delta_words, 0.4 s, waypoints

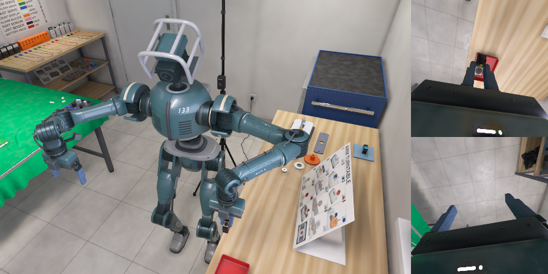R -523 725 713, 0 100 0, 95 0 -33, 110. L 47 836 586, 1 100 0, 93 -1 -37, 19. Base. Camera 1037, -2 61 79, 100 3 0

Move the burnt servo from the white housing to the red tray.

R left 1 L right 10 down 106 near 102 tipaway 0 close 19
